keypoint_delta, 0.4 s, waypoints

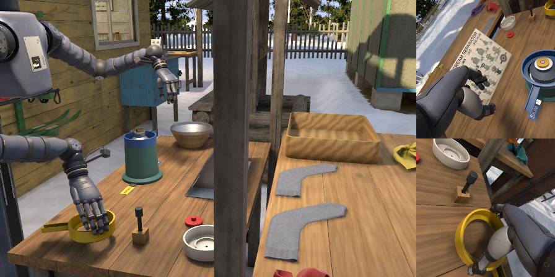R -338 547 965, 0 100 0, 62 0 -79, 96, tips 16 -23 117, 21 116 118, 4 117 120, -12 115 117, -28 108 100. L -183 309 1586, 0 100 -1, -64 1 77, 40, tips 15 -20 124, 23 -74 125, 6 -74 125, -10 -40 66, -21 -39 59. Base. Camera 614, 0 29 96, 100 1 0

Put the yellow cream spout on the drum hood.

R523469533473499475521501527t498520506i500488504m501489503r501495502l500500500 L500500500503500497498500504t500500500i500500500m500500500r500500500l500500500 B500500500
